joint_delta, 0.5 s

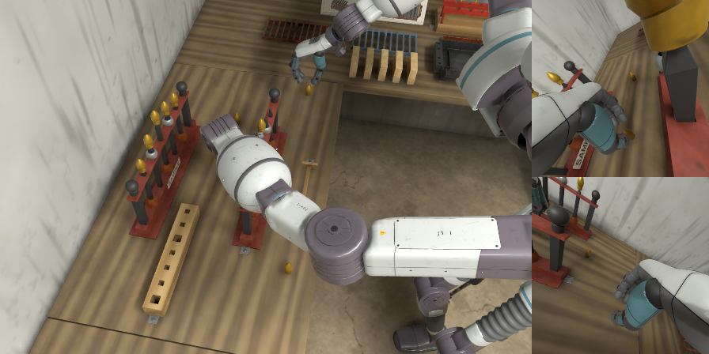R joints 74 117 -83 121 47 -30 69, 402 -698 119, -1 1 -100, 86 -50 -1, 25, tips 21 36 154, 34 81 155, 9 81 154. L joints 103 -11 -94 57 90 -46 -15, 708 -423 75, 0 0 -100, -17 98 0, 24, tips 21 -36 153, 34 -80 154, 9 -80 155. Torso joints 452. Camera 724 554 1172, -9 -63 -77, -99 15 0

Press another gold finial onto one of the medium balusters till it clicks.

R536476423450422484611501t500500500i500500500 L500500500500500500500501t500500500i500500500m500500500
